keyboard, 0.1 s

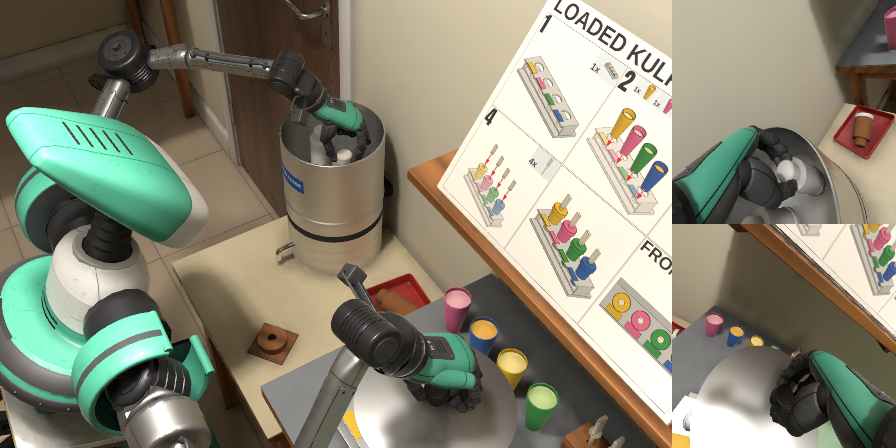R 114 863 519, 0 100 0, 95 0 32, 25, tips 15 26 124, 21 66 125, 4 66 125, -12 61 122, -28 63 109. L -3 990 1124, -1 100 0, -100 -1 -8, 23, tips 15 -28 124, 24 -66 125, 6 -66 125, -10 -41 58, -21 -41 53. Base. Camera 1887, -1 73 69, 100 2 0

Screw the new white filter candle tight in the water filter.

R> x15 L> w1 e11 x15 thumb 0 1 0 middle 0 -1 0 ring -1 -1 -1
